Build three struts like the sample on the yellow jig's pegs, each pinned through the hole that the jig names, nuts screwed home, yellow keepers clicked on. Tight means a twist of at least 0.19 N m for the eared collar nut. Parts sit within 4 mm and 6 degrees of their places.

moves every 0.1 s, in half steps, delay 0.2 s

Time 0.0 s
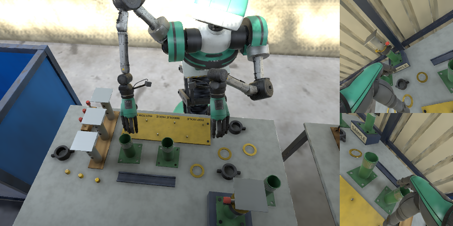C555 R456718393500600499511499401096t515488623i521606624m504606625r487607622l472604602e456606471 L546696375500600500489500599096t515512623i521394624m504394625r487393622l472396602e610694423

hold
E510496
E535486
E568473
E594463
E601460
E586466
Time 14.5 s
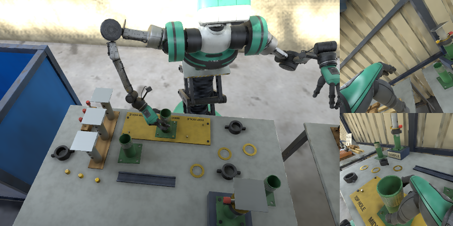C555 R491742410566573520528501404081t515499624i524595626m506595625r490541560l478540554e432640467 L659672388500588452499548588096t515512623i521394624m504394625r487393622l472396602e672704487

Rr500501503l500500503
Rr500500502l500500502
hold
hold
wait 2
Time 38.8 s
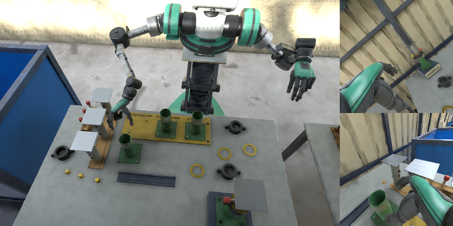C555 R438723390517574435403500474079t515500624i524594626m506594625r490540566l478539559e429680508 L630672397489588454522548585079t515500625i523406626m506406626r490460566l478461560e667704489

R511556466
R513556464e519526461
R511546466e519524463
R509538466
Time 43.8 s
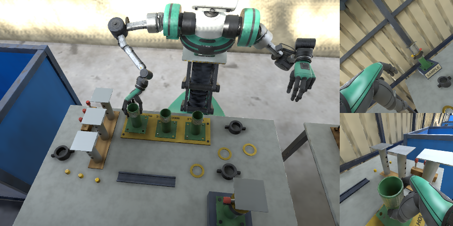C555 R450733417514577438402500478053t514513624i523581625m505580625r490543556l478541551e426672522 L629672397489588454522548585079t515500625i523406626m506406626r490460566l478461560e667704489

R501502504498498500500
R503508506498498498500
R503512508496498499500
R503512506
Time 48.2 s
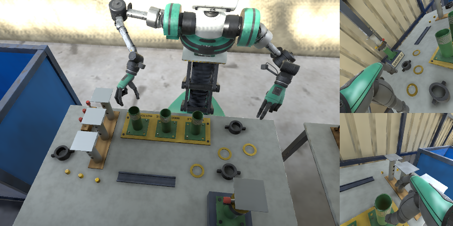C555 R445712423519587455420487442078t515500624i524593625m506594626r490540566l479539559e428654538 L611715405493599491558511581094t515509624i523402627m506398625r490460566l478461560e666707493

R498454484497466525500 L453600523511514490500
R498456486495466525500 L453600525
R498458488495466525500 L456598529
R501460490495466525500 L459590526
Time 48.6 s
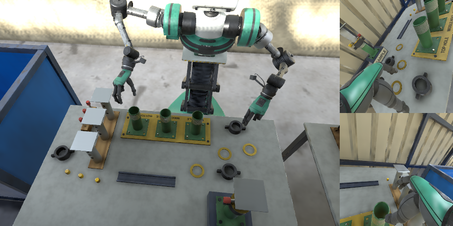C555 R444702420514590458439474425078t515500624i524593625m506594626r490540566l479539559e429651540 L602735410500600501567499575094t515509624i523402627m506398625r490460566l478461560e665709493

R501462490494468525500 L467570521
R501462490492468525500 L476548514
R503464493492468525500e505490509 L489524508
R503466495494470527500e505486509 L496510503
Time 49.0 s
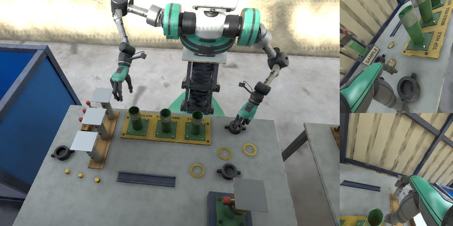C555 R444694418508590457463462415078t515500624i524593625m506594626r490540566l479539559e430648542 L595750414500600500567500575094t515509624i523402627m506398625r490460566l478461560e661714498

R502466498492470527500e508482511
R502464498492472527500e511470508
R505442503495480519500e518456514
R507420509497490510500
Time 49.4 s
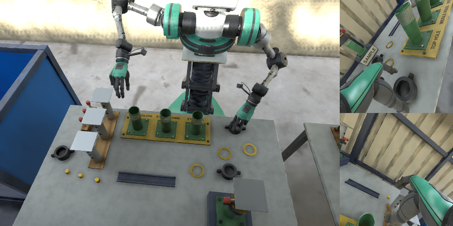C555 R444687417500588453490453412078t515500624i524593625m506594626r490540566l479539559e432644543 L595752414500600500566500575094t515509624i523402627m506398625r490460566l478461560e661715498

R508424515
R507444517
R504472512
R501488504
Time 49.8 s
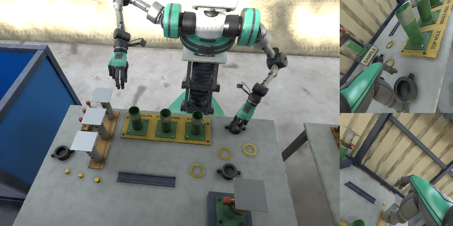C555 R446673419498588452496452412078t515500624i524593625m506594626r490540566l479539559e436634547 L595752414500600500566500575094t515509624i523402627m506398625r490460566l478461560e661715498

hold
hold
hold
R500500502 L502512500
L502526498
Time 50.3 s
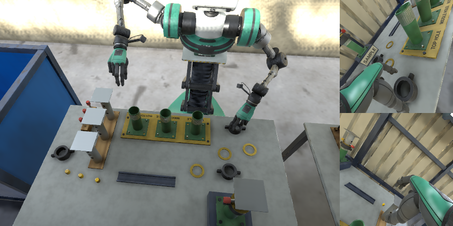C555 R446672420498588452496452412078t515500624i524593625m506594626r490540566l479539559e437634548 L595752414500600500566500575094t515509624i523402627m506398625r490460566l478461560e661715498

L502540498500498500500
L500544498
L500542500
L500534500
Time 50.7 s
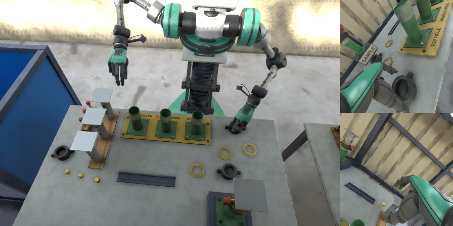C555 R446672420498588452496452412078t515500624i524593625m506594626r490540566l479539559e437634548 L595757414500600500566500575094t515509624i523402627m506398625r490460566l478461560e660716500

L502520500
hold
hold
Lt500496500i500496498m500504500
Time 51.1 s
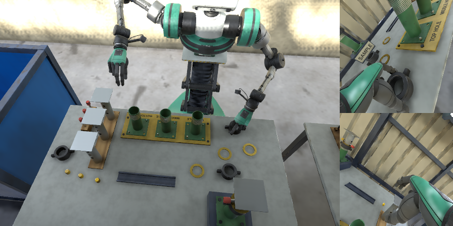C555 R446672420498588452496452412078t515500624i524593625m506594626r490540566l479539559e437634548 L595763414500600500566500575094t515509624i523402627m506398625r490460566l478461560e659717501

Lt500494500i500499498m500506500
Li501499499
Lt500495500m500506500
Lt500494500i500503499m500506500
Lt500494500m500506500
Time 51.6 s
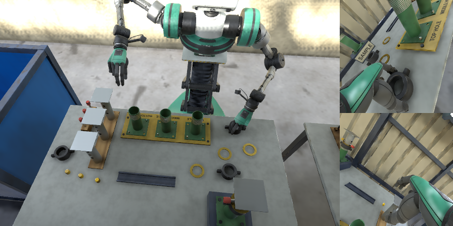C555 R446672420498588452496452412078t515500624i524593625m506594626r490540566l479539559e437634548 L595763414500600500566500575085t515503624i524402626m506403625r490460566l478461560e659717501

Lt500494500i500504500m500505500
Lt500495500i500506500m500505500
Lt500498500i500506500m500501500
Lt500499500
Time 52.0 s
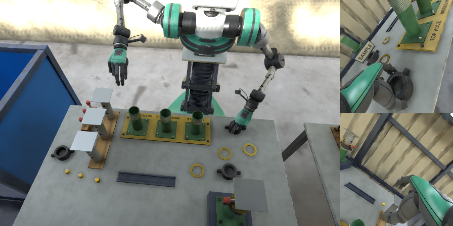C555 R446672420498588452496452412078t515500624i524593625m506594626r490540566l479539559e437634548 L595763414500600500566500575075t515497624i524405625m506409625r490460566l478461560e659717501

Lt500498500i500501500
Lt501483500i500507501m500508500r500500498l501500499
Lt502467496i499515500m500516498r500500497l501500497
Lt503457492i499521499m500521497
Lr500500497
Lt503458491i498522498m500522496r500500497l500500498
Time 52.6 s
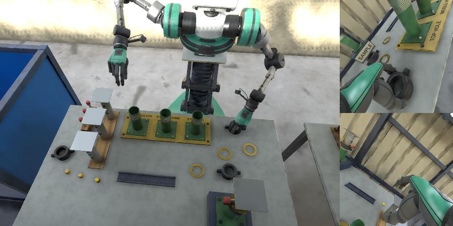C555 R446672420498588452496452412078t515500624i524593625m506594626r490540566l479539559e437634548 L595763414500600500566500575068t515494624i524411625m506410625r490460563l479461557e659717501

Ll500500498
Lr500500497l500500498
Lt503458491r500500497l501499498
hold
L500490500r500499498l500499498
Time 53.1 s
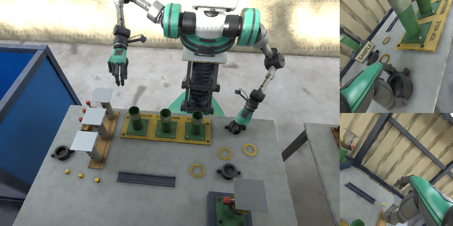C555 R446672420498588452496452412078t515500624i524593625m506594626r490540566l479539559e437634548 L595763414500600500566500575068t515494624i524411625m506411625r490460560l479460554e659717501

L498474500
L492446497500504500500e502496486
L481418493500510500500r500499498l500499498
L470398490500514500500
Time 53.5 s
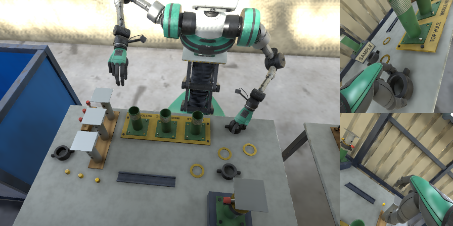C555 R446672420498588452496452412078t515500624i524593625m506594626r490540566l479539559e437634548 L594759414500600500567500575068t515494625i524411625m506411625r490459558l479459552e659717499

L458390488500516500500
L448392487500518500500r499498499
L440398488500518500500
L434404489500518500500
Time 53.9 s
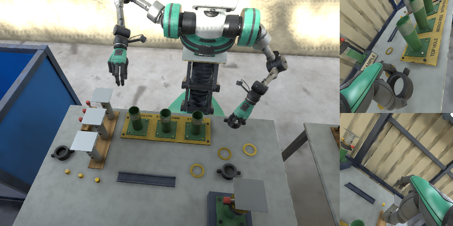C555 R446672420498588452496452412078t515500624i524593625m506594626r490540566l479539559e437634548 L587739411500600500574500567068t515494625i524411625m506411625r490458556l478458551e658715487

L424410491500518502500
L416418490500518502500
L406428491500516502500
L400442494500516502500
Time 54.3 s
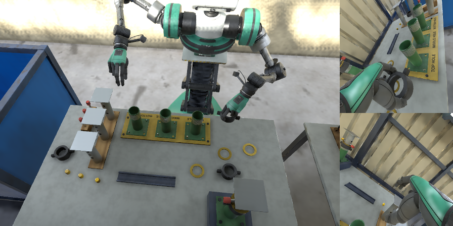C555 R446672420498588452496452412078t515500624i524593625m506594626r490540566l479539559e437634548 L572722409500600500582500557068t515494625i524411625m506411625r490457556l478458551e648713470

L393458497500518502500
L391474499498518500500
L391490503498518500500
L408504505498514502500
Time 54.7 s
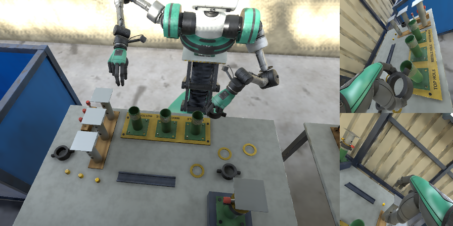C555 R446672420498588452496452412078t515500624i524593625m506594626r490540566l479539559e437634548 L551713408500600501589499546068t515494625i524411625m506411625r490457556l478458551e631711456

L432510504498510502500
L462508501498506502500
L484502500
L496498503500502502500
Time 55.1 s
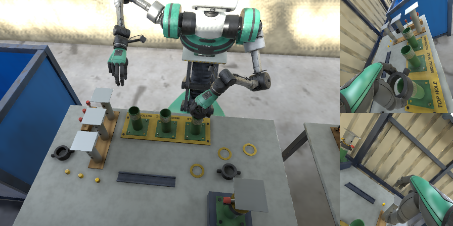C555 R446672420498588452496452412078t515500624i524593625m506594626r490540566l479539559e437634548 L536715409500600500592500539068t515494625i524411625m506411625r490457556l478458551e621710452

hold
L500496502500500500500
hold
hold
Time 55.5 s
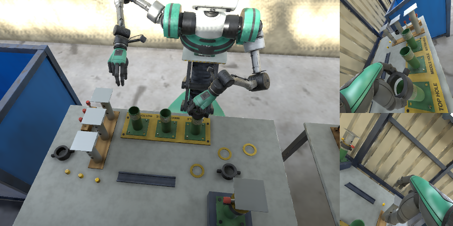C555 R446672420498588452496452412078t515500624i524593625m506594626r490540566l479539559e437634548 L535715409500600500592500538068t515494625i524411625m506411625r490457556l478458551e621710452

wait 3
L502494502
hold
hold
L500496502
hold
L500500500
L500508500500500498500
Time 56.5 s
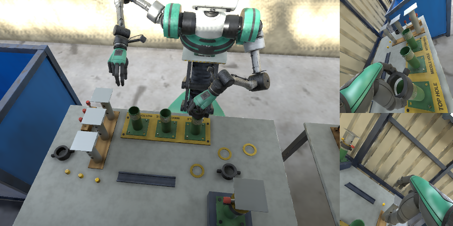C555 R446672420498588452496452412078t515500624i524593625m506594626r490540566l479539559e437634548 L535715409500600500592500539068t515494625i524411625m506411625r490457556l478458551e621710452

L502516500
L502518500
L500518500
L500518500
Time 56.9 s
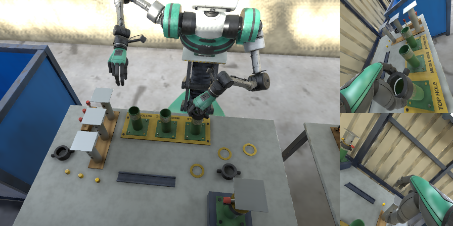C555 R446672420498588452496452412078t515500624i524593625m506594626r490540566l479539559e437634548 L536719409501600500592499538068t515494625i524411625m506411625r490457556l478458551e621711453

L500514502
L500506502
hold
hold
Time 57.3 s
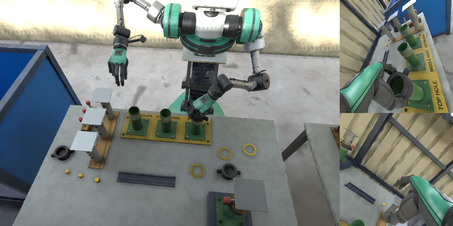C555 R446672420498588452496452412078t515500624i524593625m506594626r490540566l479539559e437634548 L536722409501600500592499539068t515494624i524411625m506411625r490457556l478458551e622713454

L500496502502536500500e491494491
L500496502502572500500
L500498502500592500500
L500496502500592500500
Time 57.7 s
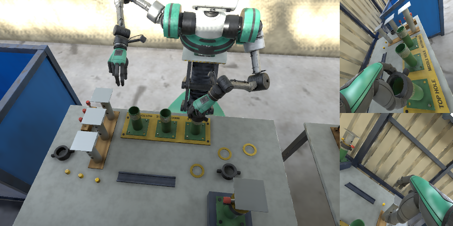C555 R446672420498588452496452412078t515500624i524593625m506594626r490540566l479539559e437634548 L536722409501600500599499517068t515494624i524411625m506411625r490457556l478458551e621711452

L500496502502592500500
L498500502502586500500t502467495i499516500m500517498
L499500504500556500500t501489500i500505500m500506500
Lt500501500i500499500m500499500
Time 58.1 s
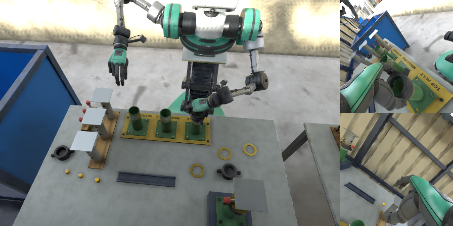C555 R446672420498588452496452412078t515500624i524593625m506594626r490540566l479539559e437634548 L536722408501600501589500455068t515494624i524411625m506411625r490457556l478458551e613704446

L501498504500504500500i500498500m500498500
Lt501500500i500497500m500497500
Lt501500500i500497500m500497500
L500500500t501504500i500494500m500494500r500501501l500501501
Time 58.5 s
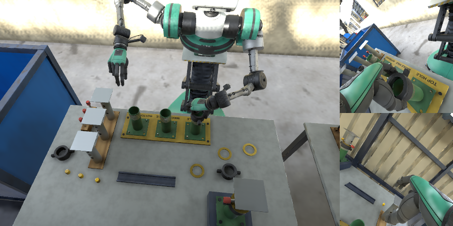C555 R446672420498588452496452412078t515500624i524593625m506594626r490540566l479539559e437634548 L536722409500600500584500446073t514498624i524410625m506409625r490457556l478458551e611702445

Lt501511499i500490500m500490500r500501502
Lt501515498i500490500m500487500r500502506l501502505
Lt500512498r500501504l501501504
Lt500506499i500495499r500501503l501502504
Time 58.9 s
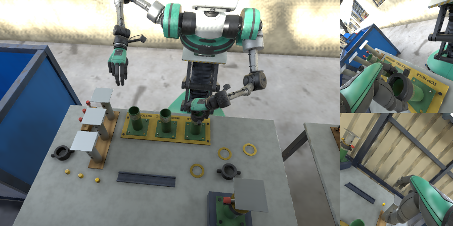C555 R446672420498588452496452412078t515500624i524593625m506594626r490540566l479539559e437634548 L535722409500600500584500446093t515507624i524399625m506399625r490459558l478460552e611702445

Lr500502503l501502503
Lt500499500r500502503
Lr500501503l500500502
Lt500499500
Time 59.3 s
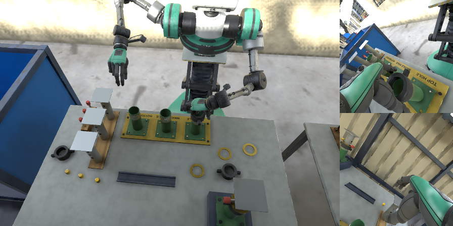C555 R446672420498588452496452412078t515500624i524593625m506594626r490540566l479539559e437634548 L536722409500600500584500446096t515513623i524395625m506394625r490461563l479462557e611702445

Ll500499501
Lr500499501l500499501
Lr500499501
Lr500499501l500500501
hold
Lr500500501
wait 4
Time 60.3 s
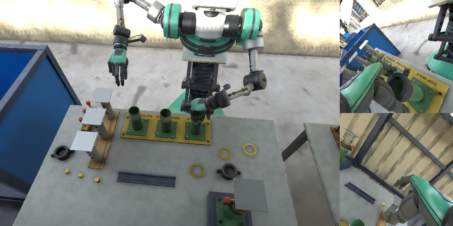C555 R446672420498588452496452412078t515500624i524593625m506594626r490540566l479539559e437634548 L536722409500600500584500446096t515512623i524395625m506394625r490460566l478461560e611702445

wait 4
L495498491508500513500
L485496482516500524500e496500501
L474496475519500532500e491492495
L464496473519498532500e486484490
L448498475511492521500e476478487
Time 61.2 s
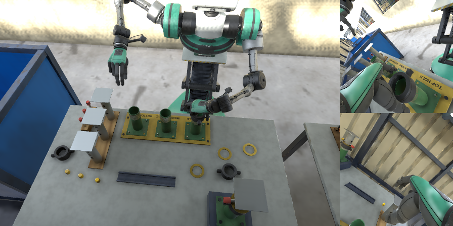C555 R446672420498588452496452412078t515500624i524593625m506594626r490540566l479539559e437634548 L532722406487599509583515447096t515512623i524395625m506394625r490460566l478461560e610702444

L435500481503486510500e466482491
L427498498500482502500
L429500514500482500500t498499501
L438500533498482500500
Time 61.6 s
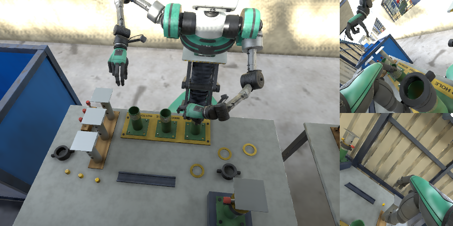C555 R446672420498588452496452412078t515500624i524593625m506594626r490540566l479539559e437634548 L520721403477596513585526455096t516513622i524395625m506394625r490460566l478461560e604698443

L452500547498482500500
L472502559498482500500
L491502562500482500500
L511500561500482502500t501498501
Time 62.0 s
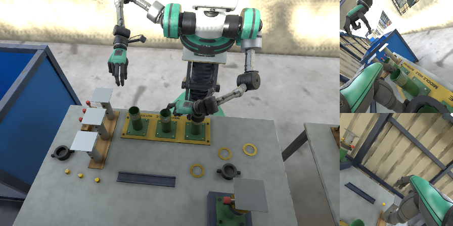C555 R446672420498588452496452412078t515500624i524593625m506594626r490540566l479539559e437634548 L510722411476597509590525466096t514513623i524395625m506394625r490460566l478461560e604704446

L528500557500480502500
L547502544500482500500
L559502528500482500500t502499500
L568500508502482500500t502501500
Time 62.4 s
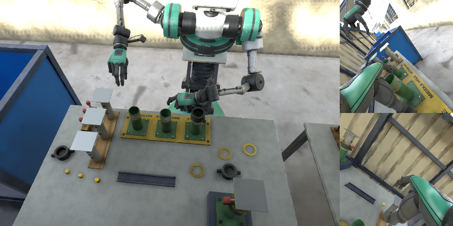C555 R446672420498588452496452412078t515500624i524593625m506594626r490540566l479539559e437634548 L514722422475597506594526478096t514510623i524395625m506394625r490460566l478461560e615711451

L569500490502482500500
L566502468502482500500t502503499
L558502453500482500500
L544502437500482498500t500504499
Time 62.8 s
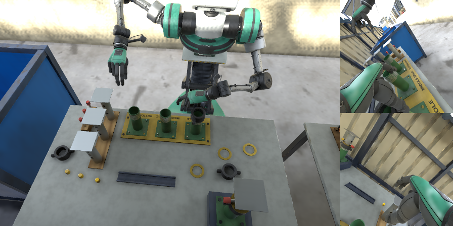C555 R446672420498588452496452412078t515500624i524593625m506594626r490540566l479539559e437634548 L528722421474596503596526490096t516509624i524395625m506394625r490460566l478461560e628713456

L528500427500482498500
L507500422500482500500t498502499
L489500423500482500500t497502499
L470500430500482500500
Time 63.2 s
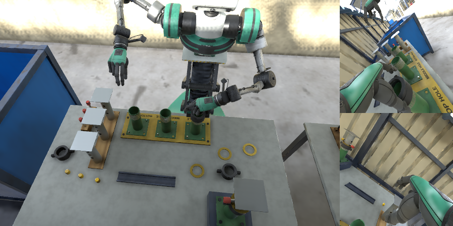C555 R446672420498588452496452412078t515500624i524593625m506594626r490540566l479539559e437634548 L534722407474597500597526503096t518513623i524395625m506394625r490460566l478461560e629711455

L453500440498482500500t497500500
L439500458498482500500t497499500
L434502475498482500500
L433500496498482500500t498498501
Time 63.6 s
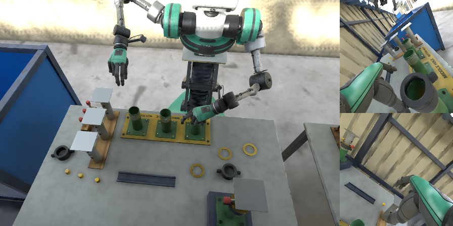C555 R446672420498588452496452412078t515500624i524593625m506594626r490540566l479539559e437634548 L526723394474597497595526515096t515515622i524395625m506394625r490460566l478461560e620709450

L435500513498482500500t499497501
L442500533498482500500t500497501
L456500547498482500500t502497501e491514509
L476502558500482500500
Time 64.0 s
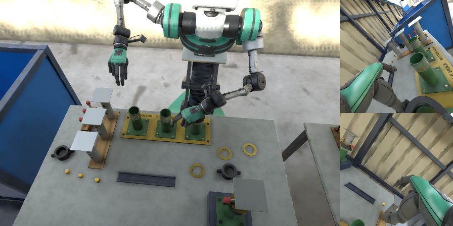C555 R446672420498588452496452412078t515500624i524593625m506594626r490540566l479539559e437634548 L513723396475597493593526526096t512514622i524395625m506394625r490460566l478461560e612709450

L495500563500482500500t503497501
L517502562500482500500
L532500556500482500500t503500500
L551502543500482500500
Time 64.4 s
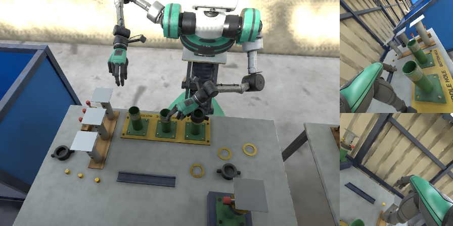C555 R446672420498588452496452412078t515500624i524593625m506594626r490540566l479539559e437634548 L511723407476597490589526538096t514509623i524395625m506394625r490460566l478461560e615714454

L563502531500482500500t503503499
L572502512500482500500t502505498
L576502491502482498500t501507497
L570500470502482498500t499506497
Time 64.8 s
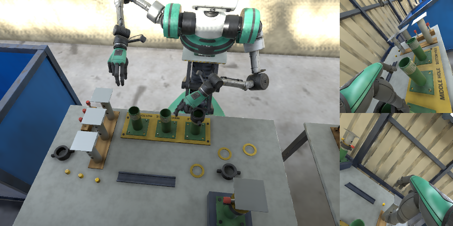C555 R446672420498588452496452412078t515500624i524593625m506594626r490540566l479539559e437634548 L523723414477596486583527549096t517510623i524395625m506394625r490460566l478461560e626718460

L564500454500482498500t498504498
L550502438500482500500t497502499
L534502428500482500500
L513500423500482500500t497501500
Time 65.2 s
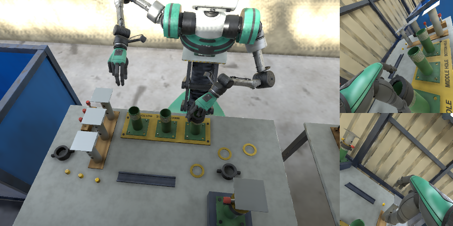C555 R446672420498588452496452412078t515500624i524593625m506594626r490540566l479539559e437634548 L536724406479597484576526559096t517515621i524395625m506394625r490460566l478461560e634717463

L493500426500482500500t497500500
L474500433500482500500t497499500
L460500443498482500500
L446500459498482498500
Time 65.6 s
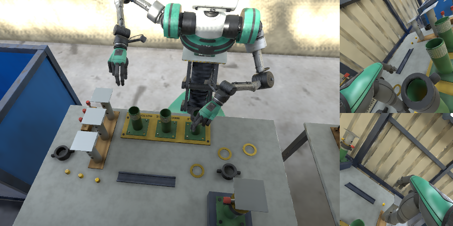C555 R446672420498588452496452412078t515500624i524593625m506594626r490540566l479539559e437634548 L535724391481597483568525569096t515517620i524395625m506394625r490460566l478461560e627715458

L438502477498482498500
L435502497498482500500
L440500517498482500500t501499501e454496490
L449500536498482500500e472492490
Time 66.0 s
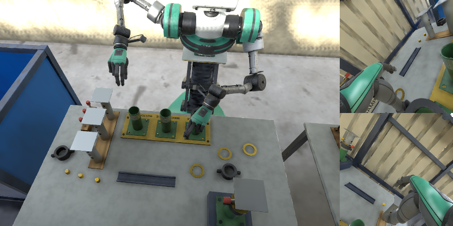C555 R446672420498588452496452412078t515500624i524593625m506594626r490540566l479539559e437634548 L524724385485597480559525577096t513517620i524395625m506394625r490460566l478461560e614715454

L461500550498482500500t502500500e480500499
L479502562500482502500t503500500
L497500567500480500500
L520500568500482500500t503502499
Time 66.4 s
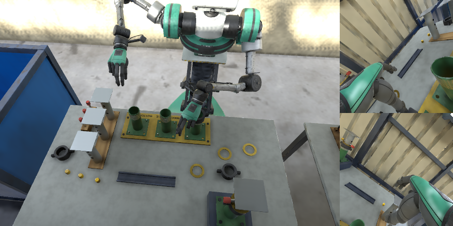C555 R446672420498588452496452412078t515500624i524593625m506594626r490540566l479539559e437634548 L516725393487597478549526583096t513514621i524395625m506394625r490460566l478461560e609715454

L537500561500482500500
L555504549502482498500t501503499e529528532
L568502535502482498500
L577502515502482498500
